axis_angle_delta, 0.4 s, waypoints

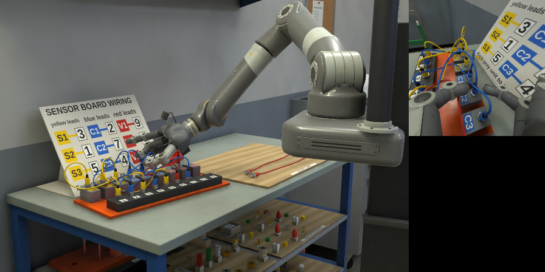R 656 -33 92, 61 60 -51, 74 -67 9, 26, tips 0 -27 158, 30 125 157, 0 23 160, -30 125 157. Base. Camera -159 1385 506, 38 -90 -20, -92 -39 1

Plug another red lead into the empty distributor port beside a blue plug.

position: -0.5 -0.5 3.5; rotation: 0.88 0.06 0.48 5.1; gripper: 2.4; thumb: 0.0 0.2 0.0; index: 0.0 -0.1 0.0; middle: 0.0 0.0 0.1; ring: 0.0 -0.1 0.0
base: 0.0 0.0 0.0
